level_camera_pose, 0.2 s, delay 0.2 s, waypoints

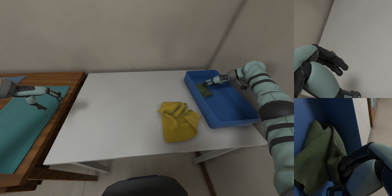R 426 428 497, -5 87 50, -100 -2 -7, 31, tips 13 17 104, 18 61 106, 3 60 106. L -396 339 251, 1 100 0, -70 0 -71, 41, tips 13 -12 105, 18 -66 106, 3 -66 105. Base. Head -6 37. Camera 494, 2 76 65, 100 -2 0
R607607374495587550400498493031t500500500i500500500m500500500 L401585313501600500430500429041t500500500i500500500m500500500 B500500500 E500500

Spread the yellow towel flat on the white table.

R609605374496587549400499494041t500495500i500505500m501505500 L401585313501600500429500429041t500501500 B500501500 E503499
